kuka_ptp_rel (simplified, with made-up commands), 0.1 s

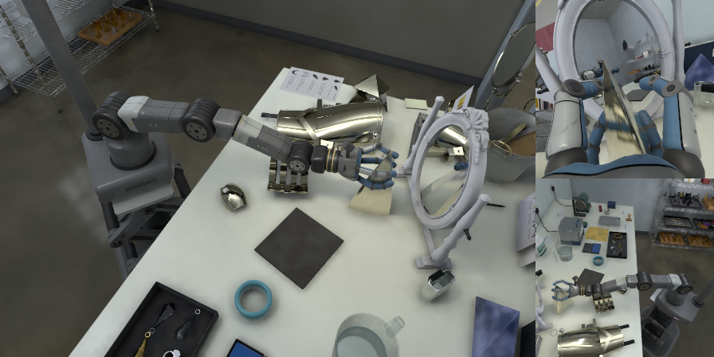R joints 42 72 38 0 -26 150, 588 -513 161, 74 -67 11, -27 -43 -86, 56, tips 0 -34 123, 33 0 123, 0 35 123, -35 0 123. Torso joints 173. Camera 66 -910 865, 26 56 -78, 90 -43 -1

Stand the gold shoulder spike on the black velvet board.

PTP_REL {A1 0.15, A2 -1.55, A3 3.25, A4 0.11, A5 -1.73, A6 -0.09}
GRIP(35.5)
SET_thumb({thumb_x 0.0, thumb_y 3.5, thumb_z -1.2})
SET_index({index_x -4.8, index_y 0.0, index_z -2.2})
SET_middle({middle_x 0.0, middle_y -5.5, middle_z -2.1})
SET_ring({ring_x 4.5, ring_y 0.0, ring_z -1.1})
